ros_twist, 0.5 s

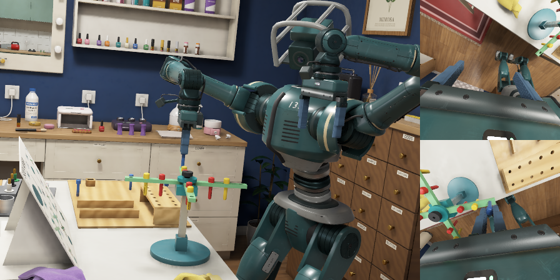R 411 -86 273, 1 0 -100, -42 -91 0, 15. L 297 349 418, 0 0 -100, 0 -100 0, 110. Base. Camera 1265 1336 603, -54 -82 -17, -84 54 10

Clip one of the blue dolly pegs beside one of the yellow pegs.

right_twist: {linear: {x: 0.000, y: 0.000, z: -0.024}, angular: {x: 0.00, y: 0.00, z: 0.00}}
right_gripper: {position: 0.000}
left_twist: {linear: {x: 0.000, y: 0.000, z: 0.000}, angular: {x: 0.00, y: 0.00, z: 0.00}}
left_gripper: {position: 0.110}
cmd_vel: {linear: {x: 0.000, y: 0.000}, angular: {z: 0.000}}
